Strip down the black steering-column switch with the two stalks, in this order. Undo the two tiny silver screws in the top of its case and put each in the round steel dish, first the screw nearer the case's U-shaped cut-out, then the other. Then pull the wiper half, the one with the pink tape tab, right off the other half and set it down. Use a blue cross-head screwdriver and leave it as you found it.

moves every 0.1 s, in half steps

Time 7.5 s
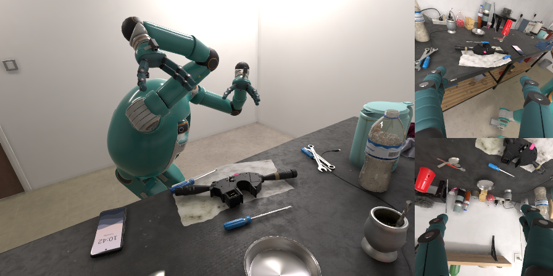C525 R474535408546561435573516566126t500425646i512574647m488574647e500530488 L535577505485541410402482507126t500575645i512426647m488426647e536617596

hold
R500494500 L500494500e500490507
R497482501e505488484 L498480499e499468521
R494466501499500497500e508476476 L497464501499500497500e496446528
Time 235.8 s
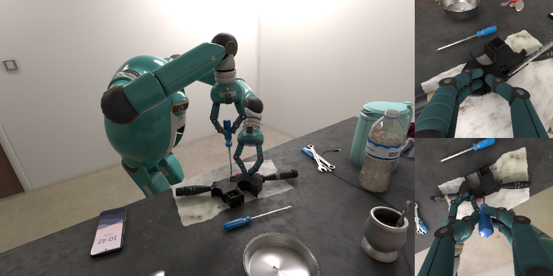C525 R513572414501600500401501486009t500486645i512510645m488515646e448540385 L527612414480570432404500528002t500510646i512491646m488491647e521559525

R501508498499448502500
hold
hold
Li500499500
R501504498 L499504502t500509499i500491500m500486501
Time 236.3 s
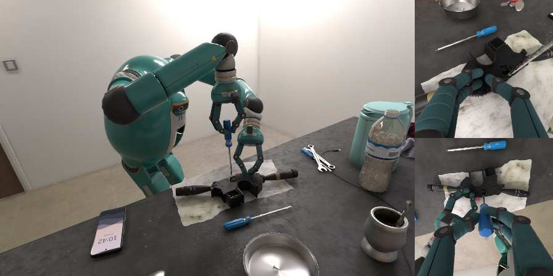C525 R513572414500600500404500472009t500486645i512510645m488515646e449540385 L527612414480570432404500528003t500510646i512491646m488490647e521559525

R501496498e496486500 L501494503t500517500i500483501m500477501
R501488498e497480501 L505478510t500515500i500485500m500475500
R501480498e499480502 L506462520m500485499
R500472500e501478503 L509456531m500500499
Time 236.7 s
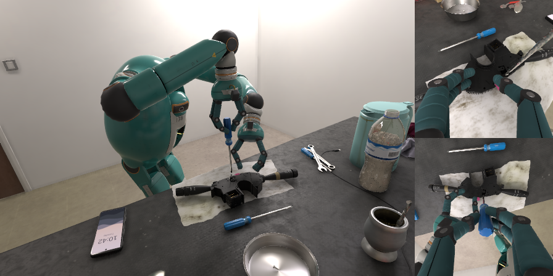C525 R513570414500600500404500471009t500486645i512510645m488515646e449537385 L527607416480571432404500528037t500526646i512475647m488467647e524555529

R500468500e498472503 L512460538m500506499
R500466500e500472504 L512460541
R502468501503504499500e500474504 L512462541m500504500
R503484502507526500500e496480502 L508464540499500497500
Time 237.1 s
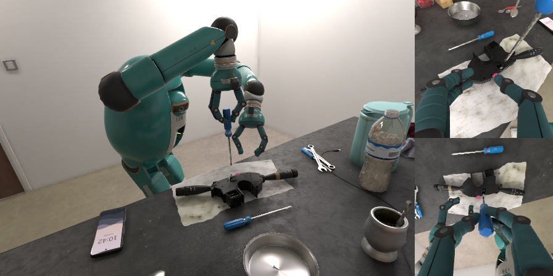C525 R513563414500600500404500472009t500486645i512510645m488515646e449531386 L530598425481571432404500527036t500527646i512474646m488473646e531548538

R507500504513550499500e491490499 L503460540497498493500
R506510506515562498500 L496458540496496488500
R506512506517564499500 L488458537493494481500
R506510506517562499500 L482460536492492479500
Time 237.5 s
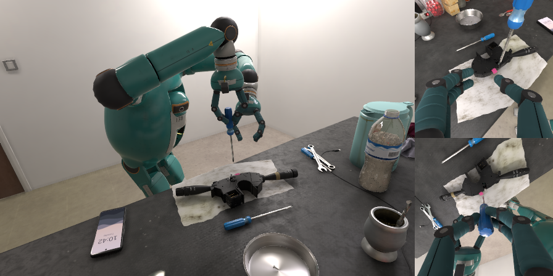C525 R514564415503599510401502514009t500486645i512510645m488515646e446530386 L530589433490570429404510524036t500527646i512474646m488474647e535537549

R506510506515562498500 L481460538492492479500
R505512508514564500500 L481460538491492478500
R505512508516564501500 L481462538492492476500
R506510506518564502500 L481462538492492476500
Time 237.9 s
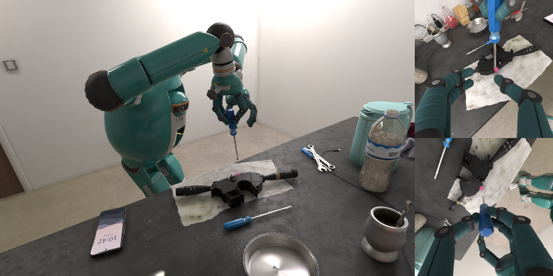C525 R516566417511598519419498558009t500486645i512510645m488515646e441530385 L526580441506565424406529517036t500527646i512474646m488474647e535521557

R506510506519562503500 L484464533492492479500
R506512506522560507500 L491480514492494483500
R506510506524560510500 L499498494494496487500
R507512504526560512500 L500504488
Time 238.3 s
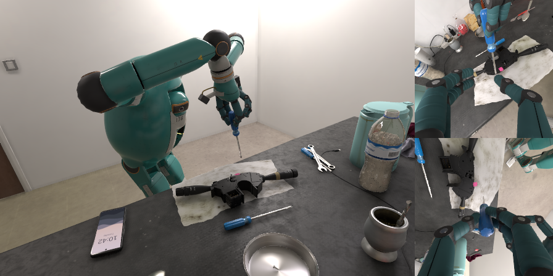C525 R517568419516595527454483587009t500486645i512510645m488515646e437531384 L524575445518558421410542511036t500527646i512474646m488474647e535522560

R506510506526558512500
R505510508526558512500
R505510508524560510500
R506512506526560512500 L502502501
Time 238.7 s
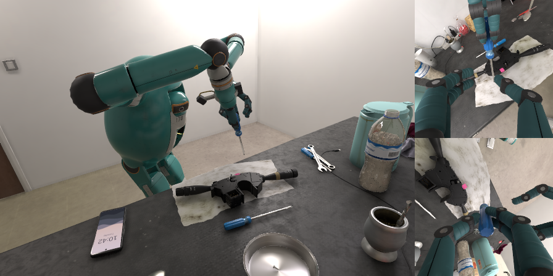C525 R518570420521591536492465593009t500486645i512510645m488515646e433531384 L524575444518558421410543511036t500527646i512474646m488474647e535522560

R506512506526558512500
R506512506528556515500
R505510508530554519500
R506510506532552520500m500475488e491496499
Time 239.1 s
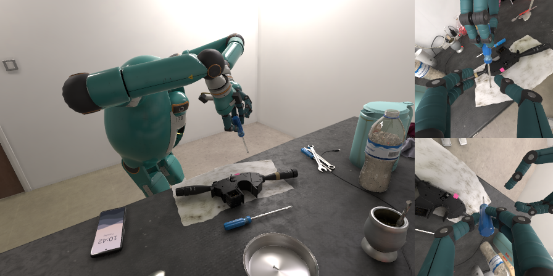C525 R520572422528586543535449579009t500486645i512510645m488515646e429531383 L524575444518558421410543511036t500527646i512474646m488474647e535522560

R506510506534552521500e489496503
R506510506534552521500e490496501
R505516508534550524500e493500500 L500506500500498500500
R506506506534550521500
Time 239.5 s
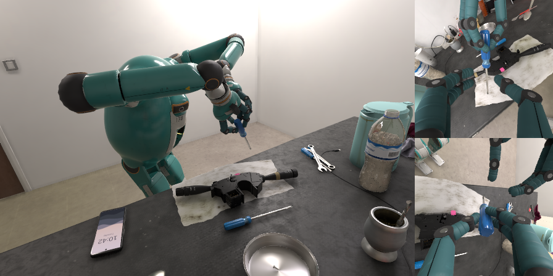C525 R521574424533578552573443539009t500486645i512510645m488515646e427530383 L524575444519558421410543510036t500527646i512474646m488474647e535522560

R505512508534550521500
R505512508534550524500
R504510505531546522500
R502506504520530513500 L500500500
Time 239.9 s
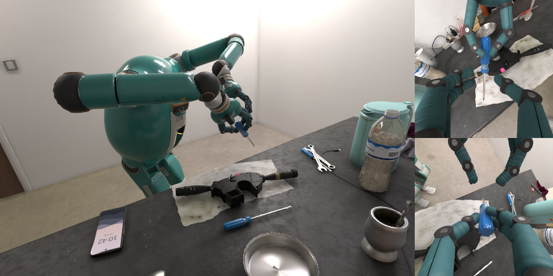C525 R522576426540572557588452500009t500486645i512510645m488515646e424529384 L524575444519558421410543510036t500527646i512474646m488474647e535522559

hold
R500500500
hold
L501502498
L502508489
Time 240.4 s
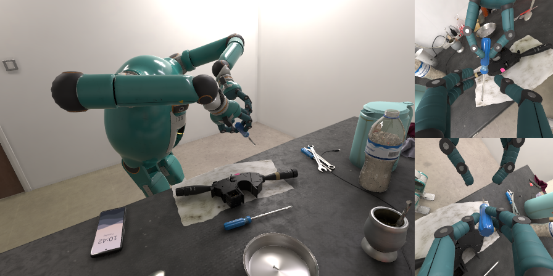C525 R523577426542570557589455490009t500486645i512510645m488515646e424529384 L524575444519558421410543510036t500527646i512474646m488474647e535522559

L504516479
L507522474
L508522472
R500500500 L507520474
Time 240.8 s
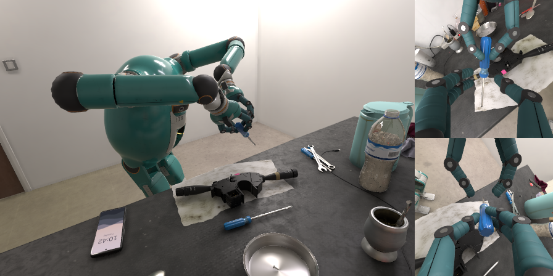C525 R523577426542570557589455490009t500486645i512510645m488515646e424529384 L526579439519558421410543510036t500527646i512474646m488474647e535526554

L506520475
L506520475
L506518475
L506514480
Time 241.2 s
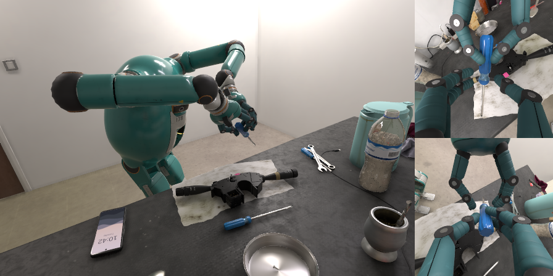C525 R523577426542570557589455490009t500486645i512510645m488515646e424529384 L527583433519558421410543510036t500527646i512474646m488474647e534529549

L503512483
hold
L499502497
hold
hold
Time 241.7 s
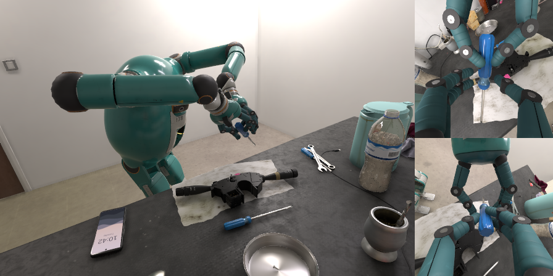C525 R523577426542570557589455490009t500486645i512510645m488515646e424529384 L527585431519558421410543510036t500527646i512474646m488474647e534531547

Lt500495500i500504500m500505500
hold
Lt500495500i500504500m500505500
Lt500495500i500504500m500505500
Lt500495500i500504500m500505500
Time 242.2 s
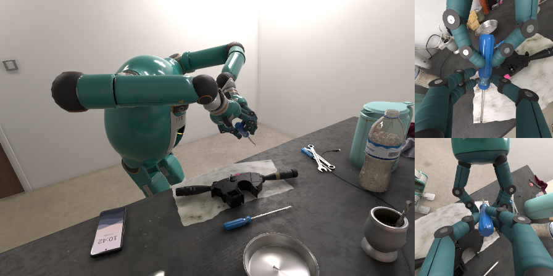C525 R523577426542570557589455490009t500486645i512510645m488515646e424529384 L527585431519558421410543510025t500521646i512478646m488480647e534531547

Lt500495500i500504500m500505500
Lt500499500i500504500m500505500
Lt500501500i500504501m500501500
Li500504500
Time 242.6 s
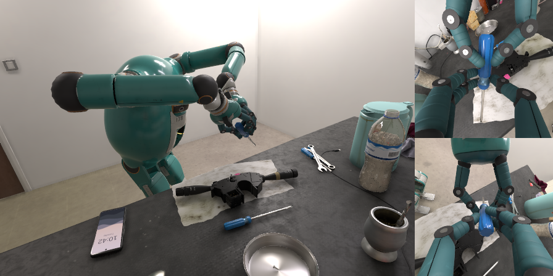C525 R523577426542570557589455490009t500486645i512510645m488515646e424529384 L527585431519558421410543510020t500520646i512483647m488483647e534531547

Li500505500
Lt500498499i500501499m500502499
Lt500494498i500503499m500504499
Lt500490497i500506498m500507498
Lt500488496i500508497m500508497
Lm500508497
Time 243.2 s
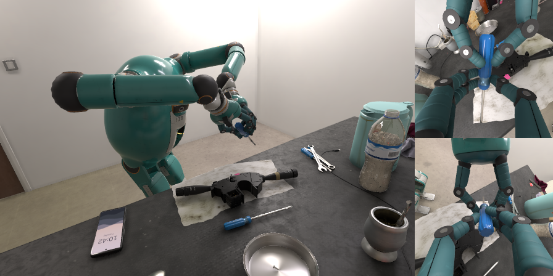C525 R523577426542570557589455490009t500486645i512510645m488515646e424529384 L527585431519558421410543510016t500519646i512485647m488485647e534531547

Lt500490496
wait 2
Rt500512495i500493498m500487495
Rt500499500i500499500m500499500
Rt500499500i500501500m500501500
Rt500498500i500503500m500503500 L500500500
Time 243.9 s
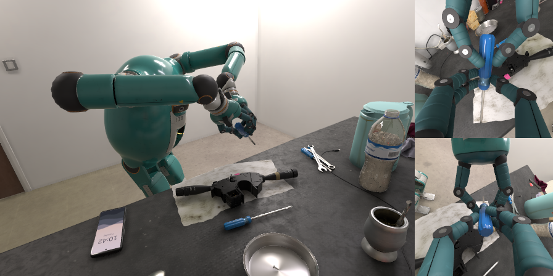C525 R523577426542570557589455490013t500484645i512511646m488517647e424529384 L527585431519558421410543510016t500519645i512485646m488485646e534531547

Rt500497500i500504500m500503500
Rt500492500i500511500m500508500
Rt500491500i500512500m500508500
Rm500505500
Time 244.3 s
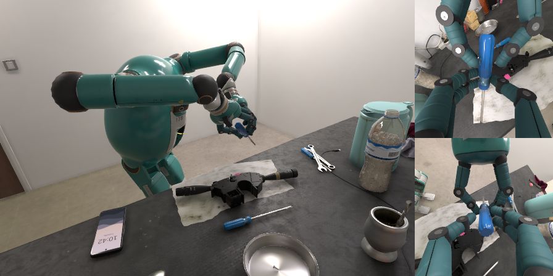C525 R523577426542570557589455490030t500476645i512522646m488524647e424529384 L527585431519558421410543510016t500519645i512485646m488485646e534531547

Ri500505501
hold
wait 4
R499500502
hold
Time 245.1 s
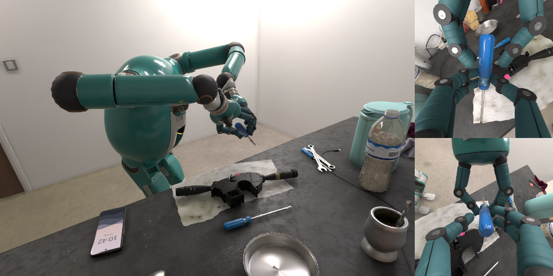C525 R522577426542570557589455490034t500474645i512525647m488525647e424529384 L527585431519558421410543510016t500519645i512485646m488485646e534531547

hold
hold
R491488487
R482472477
R475460468
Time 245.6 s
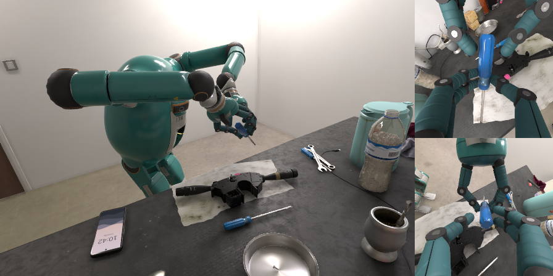C525 R520573423542570557589455490034t500474645i512525647m488525647e421527384 L527585431519558421410543510016t500519645i512485646m488485646e534531547

R473456464
R477460462498500503500
R482470461497502505500 L498502499503502499500
R492488457492506509500 L483508497511508497500
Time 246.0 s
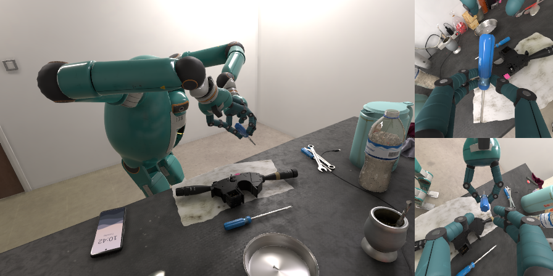C525 R516566415541572556590457490034t500474645i512525647m488525647e417524386 L527585431519559421411543511016t500519645i512485646m488485646e534530547

R500504455488506511500 L464514494519514496500
R507516455486508515500 L456518491525516494500
R512524455484510518500 L456520491528518494500
R516530456481510519500 L456518491526518493500
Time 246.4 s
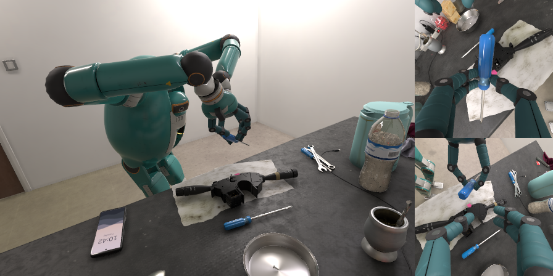C525 R517569405536581546593465488034t500474645i512525647m488525647e421526384 L519590430513571431415544529016t500519645i512485646m488485646e528522539

R516530456481510519500 L456518491525518494500
R514530455481510519500 L458520492528518494500e467486455
R514530455482510517500 L456520491528518494500
R513528461482510517500 L456520491525516494500
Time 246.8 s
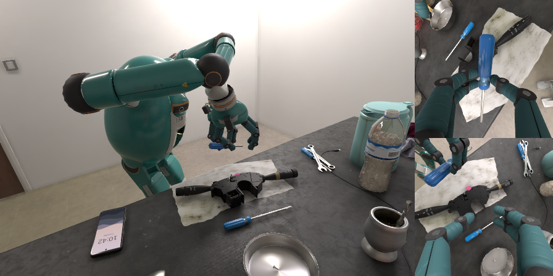C525 R520576394526592530596478485034t500474645i512525647m488525647e430530383 L508595428508584446423539550016t500519645i512485646m488485646e521519529

R511524471482510517500e539506501 L456518491525516494500
R507524481481510519500e538502503 L455520493526518493500
R506524487481510519500 L455520493526518493500
R503526495482510517500 L456522491525518494500
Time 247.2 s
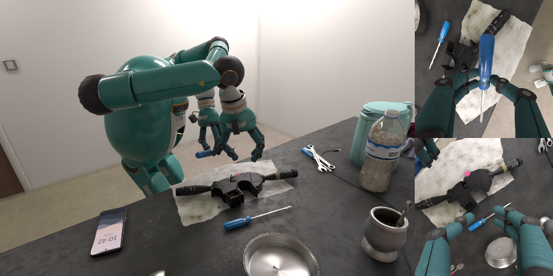C525 R522582389514598516597489480034t500474645i512525647m488525647e438532384 L499599427507593463432532566016t500519645i512485646m488485646e513522519

R504518500483510515500 L457520489525518494500
R502512501489506510500 L453524492527518495500
L450530490525516494500
L451544484518512495500
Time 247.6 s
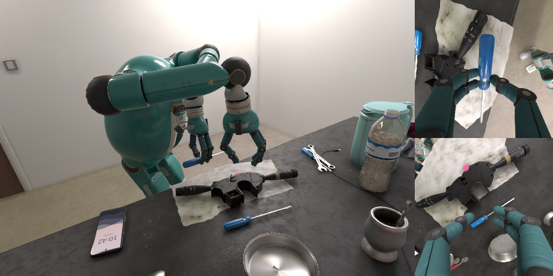C525 R522584389509599509597493477034t500474645i512525647m488525647e442533384 L488605425507598479443521579016t500519645i512485646m488485646e502528509

R500500500500500500500 L459554479509506496500
L470552481
L476542485
L481534488500500500500
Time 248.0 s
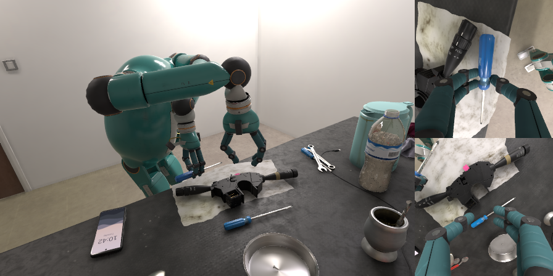C525 R522584389509599509597493477034t500474645i512525647m488525647e442533384 L482616421507598482444519581016t500519645i512485646m488485646e493537502

L485526490
L493514493
hold
L500500500
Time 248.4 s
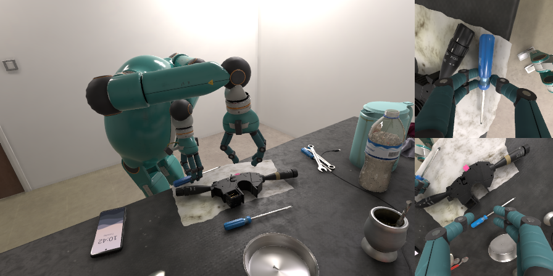C525 R522584389509599509597493477034t500474645i512525647m488525647e442533384 L480618420507598482444519581016t500519645i512485646m488485646e490541501

hold
Rm500501500
Rt500493503i500507502m500507502
Rt500479505i500522504m500522504
Rt500464503i500538502m500538502
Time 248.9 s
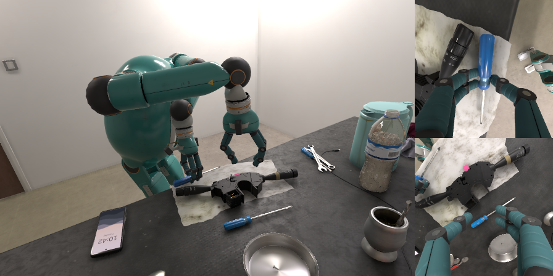C525 R522584389509599509597493477049t500466648i512533649m488533649e442533384 L480618420507598482444519581016t500519645i512485646m488485646e490541501

Rt500462498i500539498m500539498
Rt500473496i500527496
Rt500485496i500515496m500515496
Rt500491497m500507498
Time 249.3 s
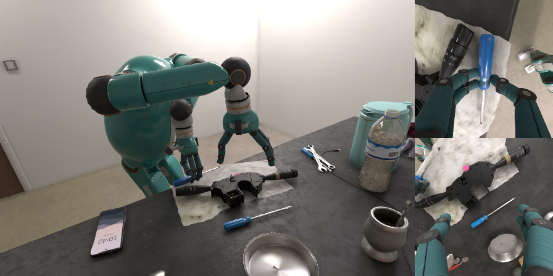C525 R522584389509599509597493477125t500429647i512571648m488570647e442533384 L480618420507598482444519581016t500519645i512485646m488485646e490540501

hold
Rt500499500i500500499m500499500
Rt500513500i500491500m500490500 L498502499
Ri500488500m500488500 L498506499
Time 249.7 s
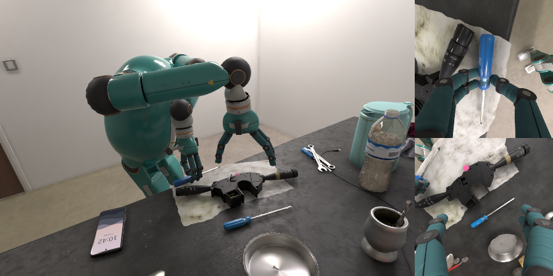C525 R522584389509599509597493477126t500425645i512573646m488572647e442533384 L480618420507598482444519581016t500519645i512485646m488485646e490541501

Rt500511500i500488500m500489500 L498510499
Rt500507500i500489500m500489500 L498510499
Rt500506500i500489500m500489500 L498508499
Rt500506500i500488500m500489500 L500508500
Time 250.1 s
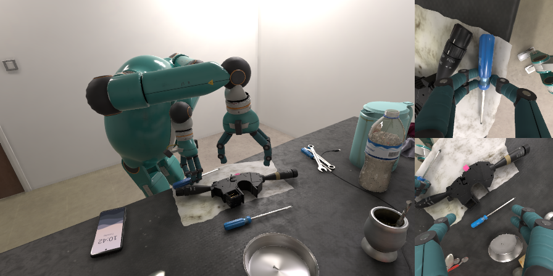C525 R522584389509599509597493477100t500440646i512557647m488557647e442533384 L480620420507598482444519581016t500519645i512485646m488485646e489542501

Rt500506500i500488500m500489500 L502508501
Rt500507500i500488495m500489495 L500500500
Rt500508500i500488490m500489491
Rt500508500i500487485m500487485
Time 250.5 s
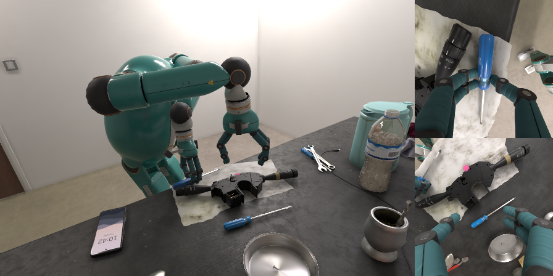C525 R522584389509599509597493477073t500449646i512539642m488540643e442533384 L480621420507598482444518581016t500518645i512485646m488485646e489542501

Rt500509495i500489488m500489488
Rt500509492i500490494m500489493
Rt500509489i500491498m500490498
Rt500512487i500487499m500488499
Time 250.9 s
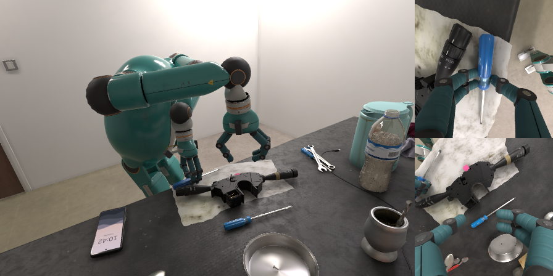C525 R522584389509599509597493477048t500461639i512526631m488526631e442533384 L480621420507598482444519581016t500518645i512485646m488485646e489542501

Rt500510491i500494500m500493500
Rt500508495i500495500m500495500
Rt500506499i500497500m500496500
Rt500505500
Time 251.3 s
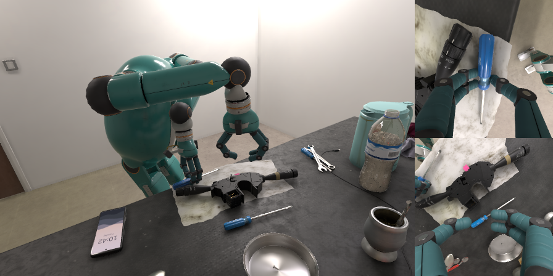C525 R522584389509599509597493477029t500473629i512518631m488518631e442533384 L480621420507598482444519581016t500518645i512485646m488485646e489542501

Rt500508500
hold
Rt500505500 Lt500494498i500504498m500504498
Rt500502500 Lt500500499i500498500m500498500
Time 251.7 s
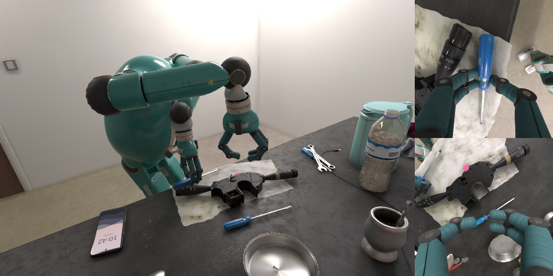C525 R522584389509599509597493477020t500479629i512516631m488516631e442533384 L480621420507598482444519581016t500518645i512485646m488485646e489542501

Rt500501499i500498499m500498499 L502500501t500504500i500494500m500494500
Rt500502500i500499500m500499500 Lt500505500i500494500m500494500
Rt500502499i500498499m500498499 Lt500505501i500495500
Rt500502500i500501500m500501500 Li500498500
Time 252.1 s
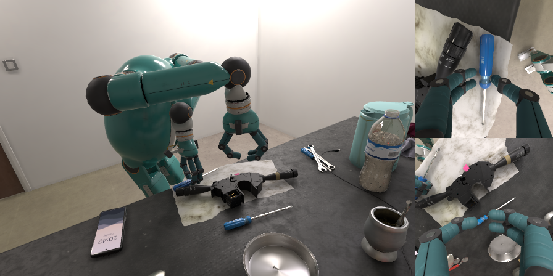C525 R522584389509599509597493477016t500482629i512515630m488515630e442533384 L480621420507598482444519581026t500522645i512479646m488479646e489542501

Lt500503501
Lt500503501
hold
Lt500504501
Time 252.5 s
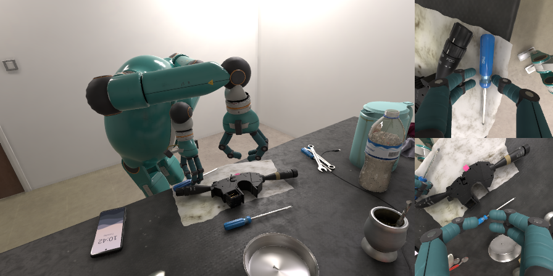C525 R522584389509599509597493477016t500483629i512516630m488516630e442533384 L480621420507598482444519581027t500522645i512478646m488478646e489542501

hold
hold
hold
hold
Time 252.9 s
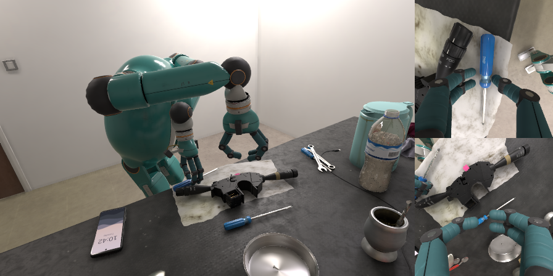C525 R522584389509599509597493477016t500483629i512516630m488516630e442533384 L480621420507598482444519581027t500522645i512478646m488478646e489542501

L498500499
L499488502
L499474502
L502460504t500500501
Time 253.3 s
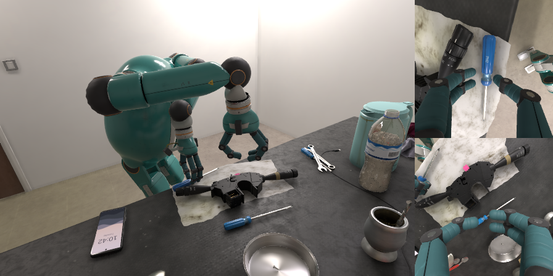C525 R522584389509599509597493477016t500483629i512516630m488516630e442533384 L480618420507598482444519581030t500525646i512478646m488478646e490540501

L500456507t500498500
L503470507
L501490503
hold
